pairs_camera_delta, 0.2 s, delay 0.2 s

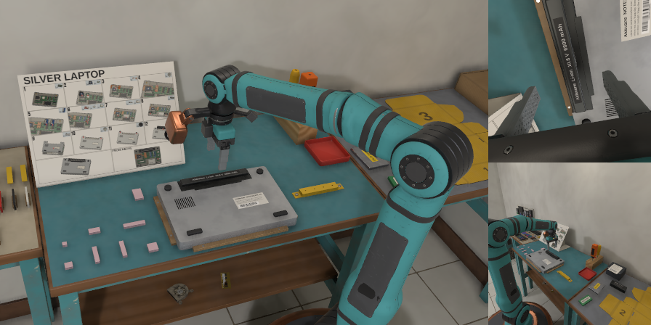R -75 -19 1442, -11 78 61, 38 60 -70, 80. Camera 994, 11 -78 -62

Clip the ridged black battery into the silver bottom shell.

position x=+6 y=-40 z=-31
